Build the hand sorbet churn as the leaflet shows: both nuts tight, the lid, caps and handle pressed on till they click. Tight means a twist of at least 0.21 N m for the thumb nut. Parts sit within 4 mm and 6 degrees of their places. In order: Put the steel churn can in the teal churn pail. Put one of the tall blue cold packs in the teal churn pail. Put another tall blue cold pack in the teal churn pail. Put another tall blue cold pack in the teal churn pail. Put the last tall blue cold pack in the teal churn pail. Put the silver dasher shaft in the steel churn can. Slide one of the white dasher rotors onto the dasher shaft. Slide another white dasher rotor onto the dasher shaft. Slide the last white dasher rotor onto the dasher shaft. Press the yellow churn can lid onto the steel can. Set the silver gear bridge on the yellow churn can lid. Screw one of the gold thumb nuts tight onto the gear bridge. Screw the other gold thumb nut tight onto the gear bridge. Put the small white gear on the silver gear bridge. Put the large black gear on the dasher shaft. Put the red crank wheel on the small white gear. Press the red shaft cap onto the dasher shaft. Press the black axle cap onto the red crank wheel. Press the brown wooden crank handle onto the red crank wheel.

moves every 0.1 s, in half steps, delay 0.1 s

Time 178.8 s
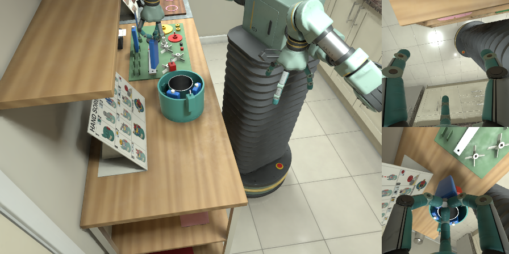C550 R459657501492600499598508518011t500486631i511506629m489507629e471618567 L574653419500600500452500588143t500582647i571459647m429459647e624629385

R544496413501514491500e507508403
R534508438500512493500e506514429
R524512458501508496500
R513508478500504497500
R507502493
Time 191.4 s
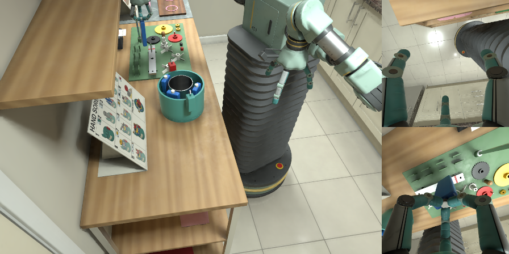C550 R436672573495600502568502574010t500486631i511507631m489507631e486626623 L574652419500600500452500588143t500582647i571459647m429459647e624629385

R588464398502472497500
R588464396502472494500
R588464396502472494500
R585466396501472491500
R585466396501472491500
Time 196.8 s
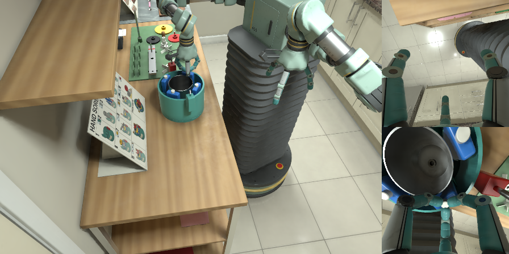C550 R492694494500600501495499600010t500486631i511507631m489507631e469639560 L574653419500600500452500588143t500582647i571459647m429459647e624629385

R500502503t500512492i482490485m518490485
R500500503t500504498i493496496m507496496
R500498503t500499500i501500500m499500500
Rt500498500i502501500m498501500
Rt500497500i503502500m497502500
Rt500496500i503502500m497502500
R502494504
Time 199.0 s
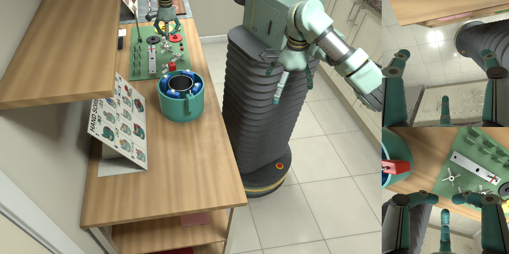C550 R466675542497600500494500600029t500477633i520511632m481511633e477626609 L574652419500600500452500588143t500582647i571459647m429459647e625629385

R428492620500496500500
R428494620
R428494620
R426496619502498501500
R426496619502498501500
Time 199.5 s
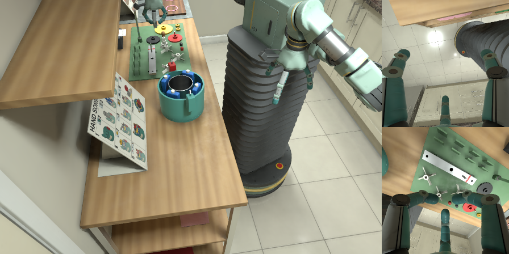C550 R448674571498600499492501600029t500477633i520511632m481511633e489628628 L574652419500600500452500588143t500582647i571459647m429459647e624629385

R427496618503496500500
R427496618
R427498618500496500500
R427498618
R428498616500496500500
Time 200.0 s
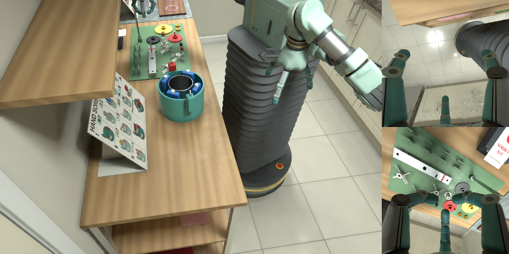C550 R431674596499600499490501599029t500477633i520511632m481511633e492628631 L574652419500600500452500588143t500582647i571459647m429459647e624629385

R431500613
R439504601503498500500
R449508584503498500500
R462512561
R473514542
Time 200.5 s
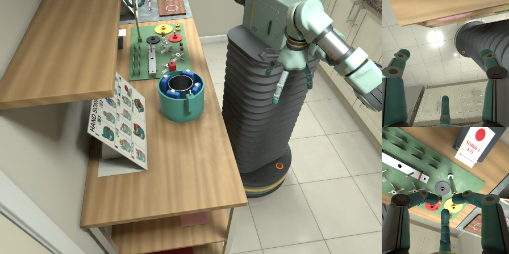C550 R417676617500600499488501599029t500477633i520511632m481511633e487626625 L574652419500600500452500588143t500582647i571459647m429459647e624629385

R487510522
hold
R502496501
R503496500500500500500
hold
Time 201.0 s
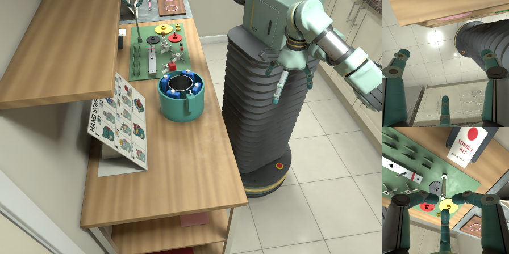C550 R415678620500600500488500599029t500477633i520511632m481511633e485627623 L574652419500600500452500588143t500582647i571459647m429459647e624629385

hold
hold
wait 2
R506496499
R505496496
hold
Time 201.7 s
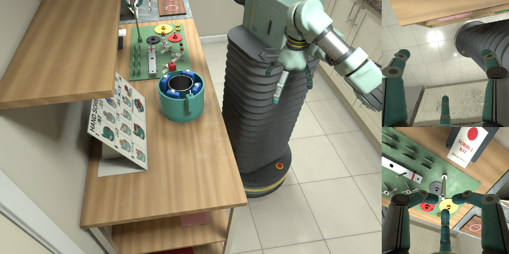C550 R415678620500600500488500599029t500477633i520511632m481511633e485627623 L574652419500600500452500588143t500582647i571459647m429459647e624629385

R505496496
hold
hold
hold
R503514500500498500500
R502532497500496500500
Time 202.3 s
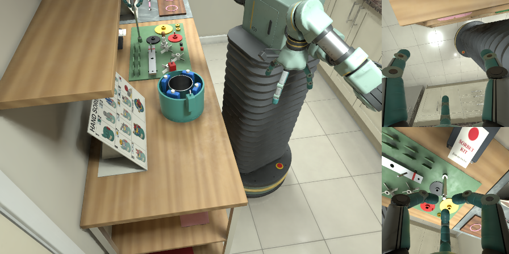C550 R415678620500600500488500599029t500477633i520511632m481511633e485627623 L574652419500600500452500588143t500582647i571459647m429459647e624629385

R504556498
R504568498
R504572501
R503568500
R503552500
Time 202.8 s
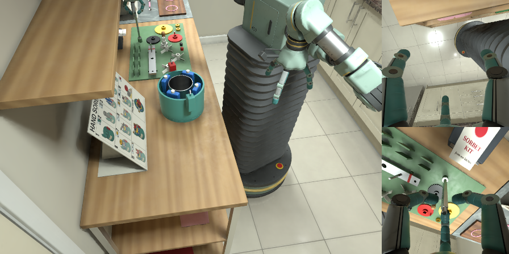C550 R415689619500600500486500599029t500477633i520511632m480511633e486632624 L574652419500600500452500588143t500582647i571459647m429459647e624629385

R504538498
R504518498
R503506500
hold
Rt500505500i497498500m504498500
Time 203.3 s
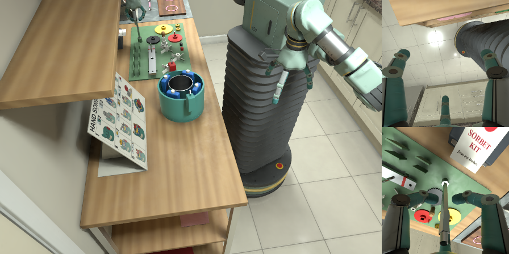C550 R415698619500600500486500599029t500477633i520511632m480511633e486636625 L574652419500600500452500588143t500582647i571459647m429459647e624629385

Rt500506500i496498500
Ri496498500m504498500
Rt500504500i496498500m504498500
Rt500503500i496498500m504498500
Rt500504500i496498500m504497500
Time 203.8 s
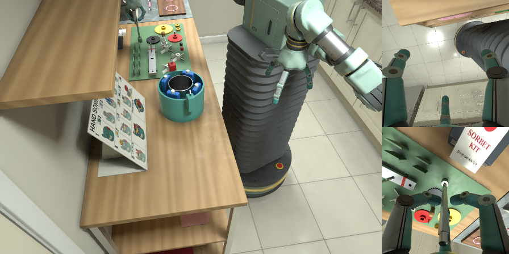C550 R415698619500600500486500599017t500484633i515509632m485508633e486636625 L574652419500600500452500588143t500582647i571459647m429459647e624629385

Rt500504500i496498500m504497500
Rt500504500i496497500m504497500
Rt500502500i496497500m502499500
Rt500507495i490494493m510495492
Rt500514488i481489482m519489481
Rt500520482i476486472m526486472
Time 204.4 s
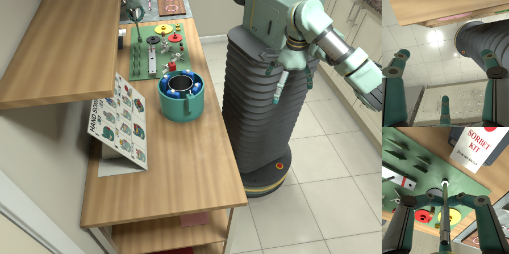C550 R415698619500600500486500599007t500489632i510506633m490505633e486636624 L574652419500600500452500588143t500582647i571459647m429459647e624629385

Rt500519484i476487474m525486474
hold
hold
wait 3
R503480500
R503464500
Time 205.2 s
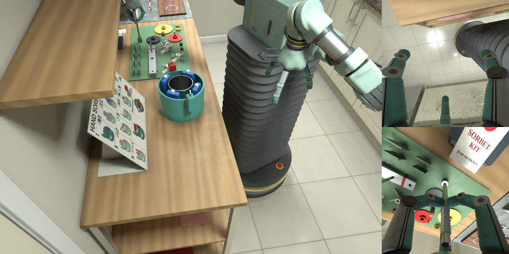C550 R415698619500600500486500599007t500489632i510506632m490506632e486636625 L574652419500600500452500588143t500582647i571459647m429459647e624629385

R505444496
R509432491
R519432477498498499500
R531438459500498497500
R546446437499496494500
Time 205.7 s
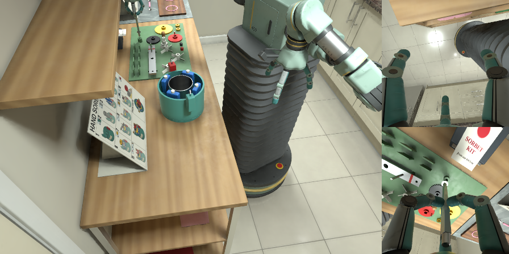C550 R417686616501600499485501599007t500489632i510506632m490506632e487631626 L574652419500600500452500588143t500582647i571459647m429459647e624629385

R559448419499496494500
R567452405500494493500
R572456397499496492500
R575462394499494492500
R576466392499494492500
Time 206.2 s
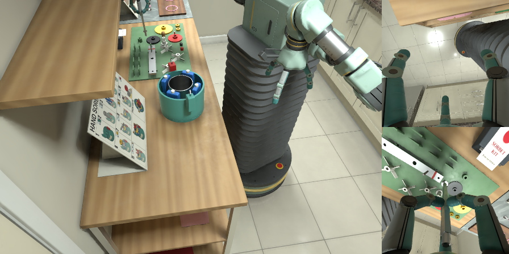C550 R431676597505600499482502598007t500489632i510506632m490506632e490628629 L574652419500600500452500588143t500582647i571459647m429459647e624629385

R577468390499494492500
R575470389497494490500
R575472389497496490500
R575474389497494490500t500518485i475487473
R574474388499494492500
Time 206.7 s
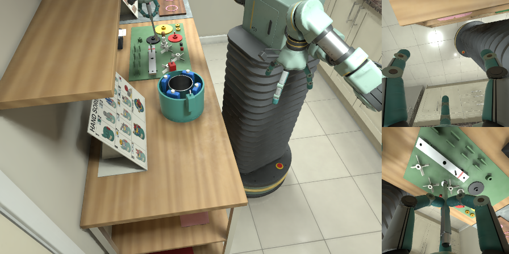C550 R448671573511599499478504597007t500489632i510506632m490506632e487626625 L574652419500600500452500588143t500582647i571459647m429459647e624629385

R574474388499494492500
R572474387497494493500
R571476388497494493500
R569478387497494493500
R568478386
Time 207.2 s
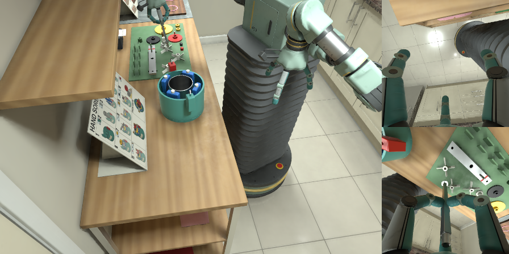C550 R463666549516599499474506596007t500489632i510506632m490506632e480623613 L574652419500600500452500588143t500582647i571459647m429459647e624629385

R566478385497494498500
R563478383498494499500
R558478382499494502500
R552480380499494504500
R543482379500494510500
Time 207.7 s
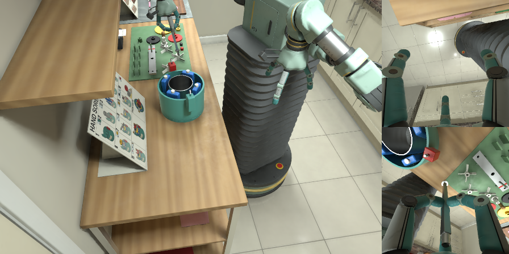C550 R477662523516599499470506595007t500489632i510506632m490506632e472621592 L574652419500600500452500588143t500582647i571459647m429459647e624629385

R535484380500494514500
R521486393502494518500
R512488410501496520500
R501492432502496518500
R499494453501498516500
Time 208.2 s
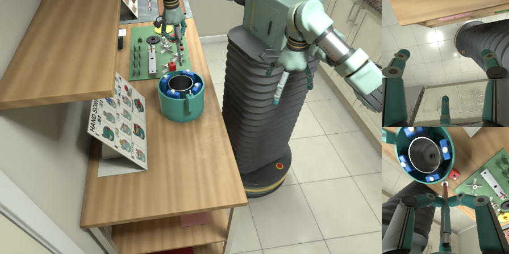C550 R481660500504600501465500594007t500489632i510506632m490506632e471616568 L574653418500600500452500588143t500582647i571459647m429459647e624629385

R498496474500498510500
hold
hold
hold
Ri474488472
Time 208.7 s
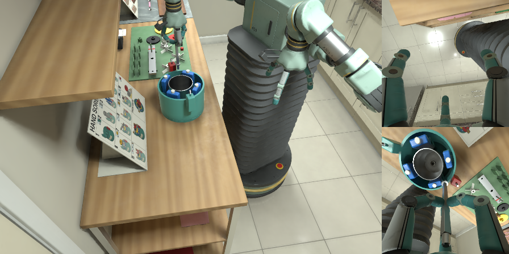C550 R481660497499600501465499593007t500489632i510506632m490506632e472614564 L574652419500600500452500588143t500582647i571459647m429459647e624629385

hold
R499498504
R500498507
hold
hold
hold
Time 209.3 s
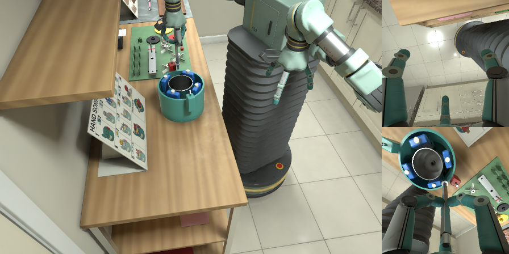C550 R481660497500600501465499593007t500489632i510506632m490506632e471614565 L574653419500600500452500588143t500582647i571459647m429459647e624629385

hold
B501503500
B504512501
B509526501
B512537501
B513541502
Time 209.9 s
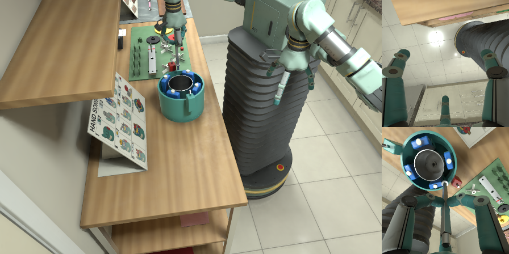C550 R481660492500600500464500593007t500489632i510506632m490506632e473614555 L575652414500600499452501588143t500582647i571459647m429459647e626629376

B511536502
B508523501
hold
hold
hold
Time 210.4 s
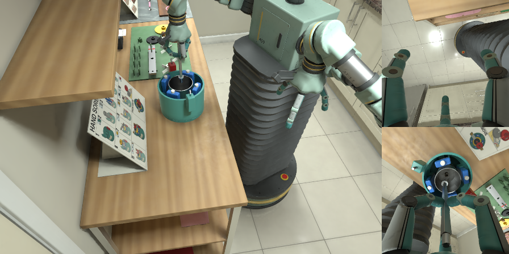C550 R485660475499600502464498593007t500489632i510506632m490506632e475614546 L579653397500600501452499588143t500582647i571459647m429459647e627628365

hold
Rt500517486
hold
hold
hold
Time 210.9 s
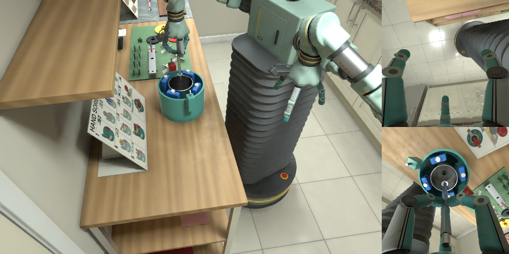C550 R484660477500600501464499593007t500489632i510506632m490506632e475614545 L578653399500600500452500588143t500582647i571459647m429459647e629629366

hold
hold
hold
hold
R502510497
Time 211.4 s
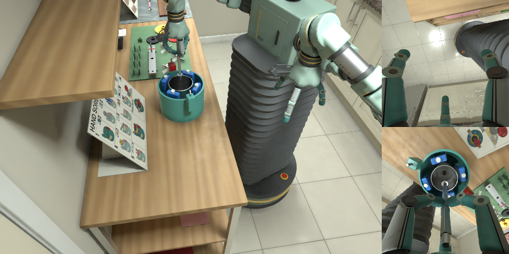C550 R484660478500600501464499593007t500489632i510506632m490506632e475614545 L578652400500600500452500588143t500582647i571459647m429459647e629629366

R502528497
R503552500i474489471
R500568503
R499580504
R500584503
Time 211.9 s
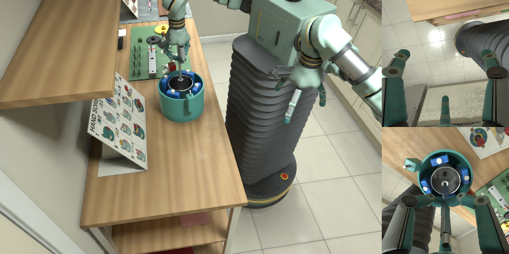C550 R484669476499600501464499593007t500489632i510506632m489506632e473622545 L578653399500600500452500588143t500582647i571459647m429459647e629629366

R503582502
R503574502
R502560504
R500544503
R502524504
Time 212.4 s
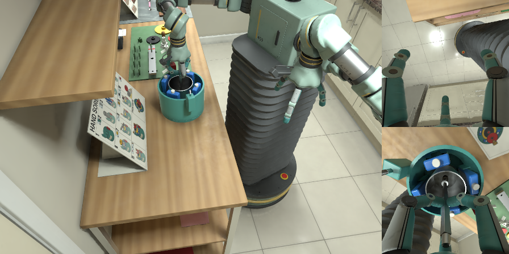C550 R484686476500600501464499593007t500489632i510506632m489506632e472632545 L578653399500600500452500588143t500582647i571459647m429459647e629629366

R500508503
hold
hold
hold
R503500507500506500500
R503502507500512500500
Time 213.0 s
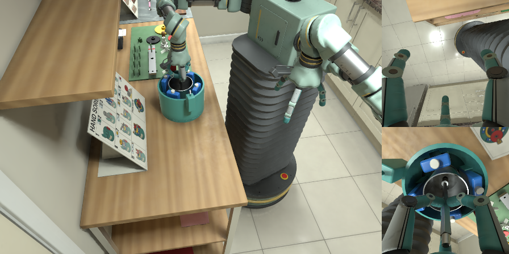C550 R484688476499600501464499593007t500489632i510506632m489506632e472633545 L578653399500600500452500588143t500582647i571459647m429459647e629629366

R503506507500512500500
R502506504
R502506504
R502506504
R500506503
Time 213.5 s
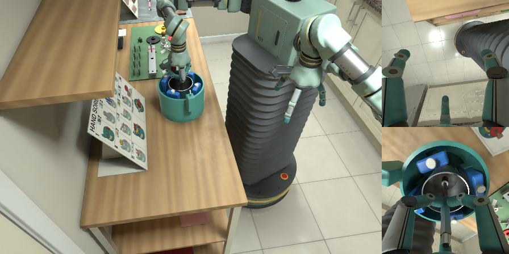C550 R484690477500600501470499595007t500489632i510506632m489506632e471635545 L578653399500600500452500588143t500582647i571459647m429459647e629629366

R500506503
R500506503
R502506504
hold
hold
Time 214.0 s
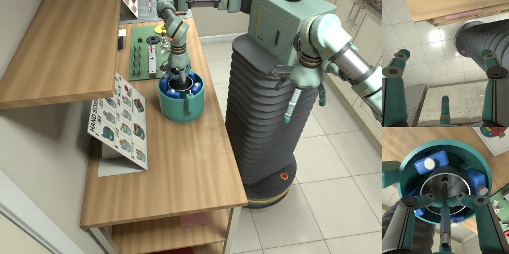C550 R484692477500600501470499595007t500489632i510506632m489506632e471636545 L578653399500600500452500588143t500582647i571459647m429459647e629629366

Rt500516487i474489470
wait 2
R500508503
R500516503
R500522503
R500516503e501520496
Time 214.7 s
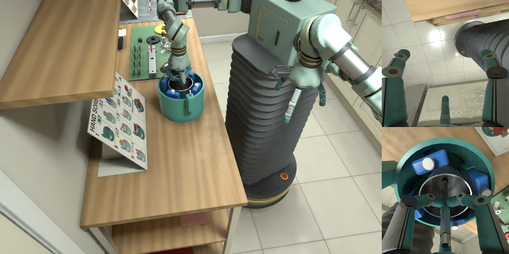C550 R484695477500600501469499595007t500489632i510506632m489506632e471638546 L578653399500600500452500588143t500582647i571459647m429459647e629629366

hold
hold
hold
Rt500513491i479490479m521488481
Rt500504497i491497494m508495495
Rt500499500i501500500m499500500
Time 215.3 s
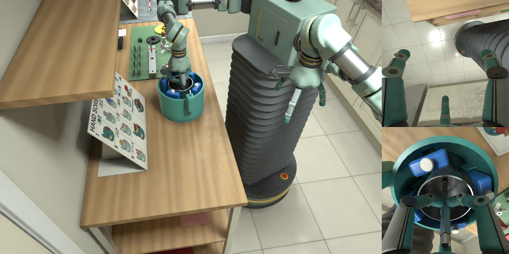C550 R484696477500600501470499595007t500489632i510506632m489506632e471639546 L578652399500600500452500588143t500582647i571459647m429459647e629629366

Rt500498500i502501500m498501500
Rt500497500i503502500m497502500
R502494501t500496500i503502500m497502500
R502482501t500495500i504502500m497503500
R502464501
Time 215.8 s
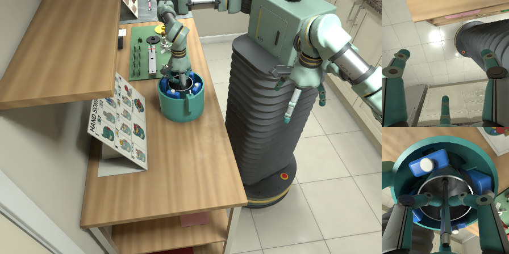C550 R484696477500600501470499595016t500484632i514508632m486508632e471639545 L578653399500600500452500588143t500582647i571459647m429459647e629629366

R502440504
R502424504498500499500
R502414504
R500416507497500500500t500496500i503502500m496502500
R499430526497500500500t500492500i507504500m493504500
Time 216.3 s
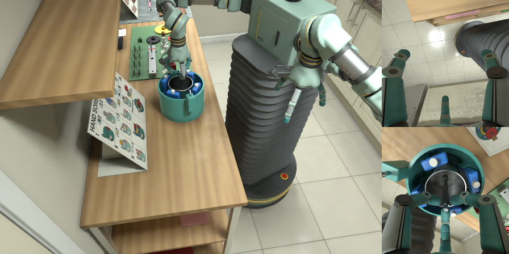C550 R484681477500600500469500595022t500481632i517509632m484510632e472629546 L578653399500600500452500588143t500582647i571459647m429459647e629629366

R497450549497502500500
R494472581496504499500
R489488602
R485508622497504500500
R483524629497504500500
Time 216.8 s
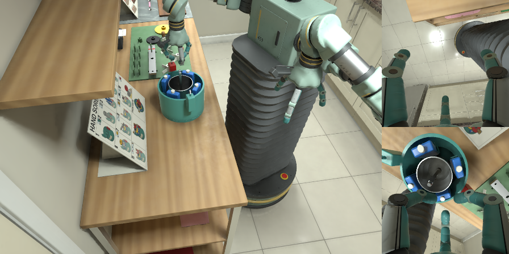C550 R482675493499600497471502596036t500474632i523513632m478513633e473626564 L578652399500600500452500588143t500582647i571459647m429459647e628629366

R479542632500506500500
R476552628500508500500
R471562621500508500500
R469568617501510498500
R464576611503510500500
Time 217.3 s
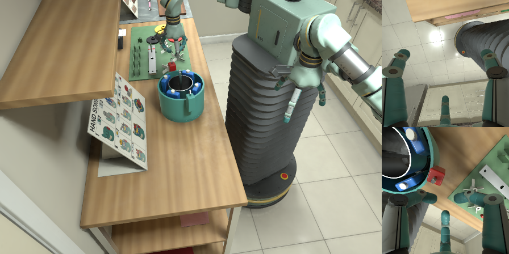C550 R476686520500600497477503597036t500474632i523513632m478513633e481634592 L578652399500600500452500588143t500582647i571459647m429459647e629629366

R460582606503510500500
R460586599503510500500
R461588590503510500500
R466584576503510500500
R472576561503508502500
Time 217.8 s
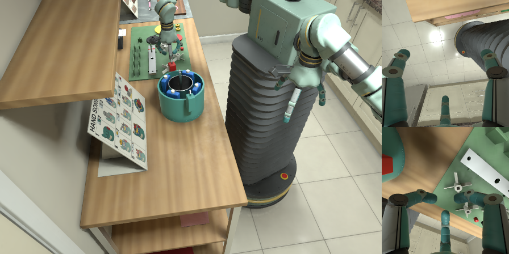C550 R467705541500600499484501599036t500474632i523513632m478513633e491641608 L578652399500600500452500588143t500582647i571459647m429459647e629629366

R479558544502506501500
R487542530502504501500
R493522517
hold
R502500501
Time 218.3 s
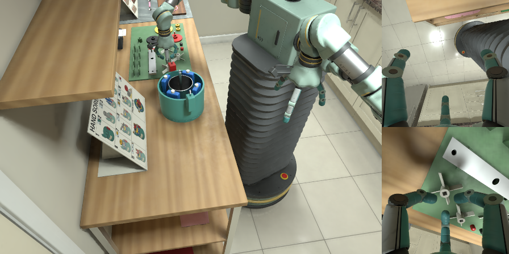C550 R463715548500600500487500599036t500474632i523513632m478513633e493644610 L578652399500600500452500588143t500582647i571459647m429459647e628629366

hold
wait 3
R502496497
hold
hold
hold
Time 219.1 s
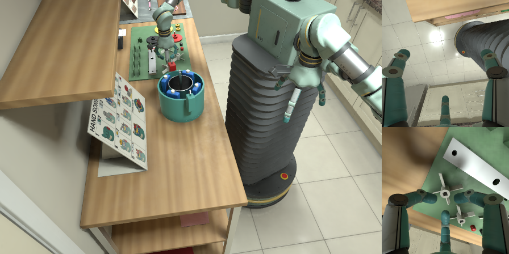C550 R463714547500600500487500599036t500474632i523513632m478513633e493644610 L578652399500600500452500588143t500582647i571459647m429459647e628629366

hold
R502512501
R502528501
R502544501
R500546500
R502540501
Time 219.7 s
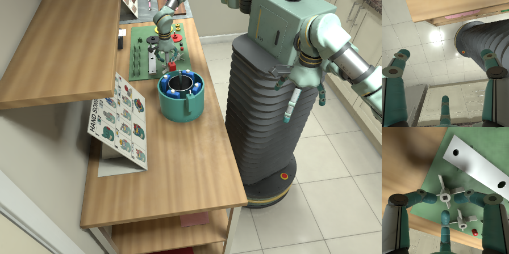C550 R463721547500600500487500599036t500474632i523513632m478513633e493646609 L578652399500600500452500588143t500582647i571459647m429459647e628629366

R503530500
hold
R503506500
hold
Rt500505500i496498500m503498500
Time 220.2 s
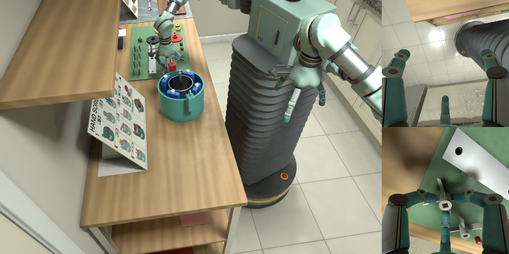C550 R463725547500600500487500599036t500474632i523513632m478513633e492648609 L578652399500600500452500588143t500582647i571459647m429459647e628629366

Rt500512500i490494500m510494500
Rt500508500i492496500m508495500
Rt500504498i493496496m507496496
R502496501t500510493i485492488m515491488
Rt500517487i478487479m523487478
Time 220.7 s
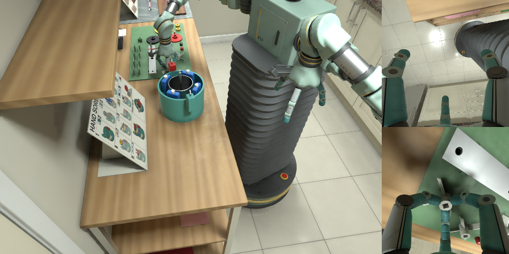C550 R463725547500600500487500599019t500483631i515508631m485509631e492648609 L578652399500600500452500588143t500582647i571459647m429459647e628629366

Rt500518487i477487479m523487478
hold
hold
hold
R503482500
R504466498500502500500
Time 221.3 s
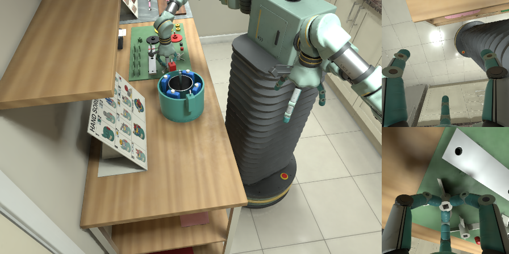C550 R463725547500600500487500599018t500484631i515509631m485509631e492648609 L578652399500600500452500588143t500582647i571459647m429459647e628629366

R506442487500504500500
R512428476499508502500
R519410459499512502500
R523400446499514502500
R529392435499516502500
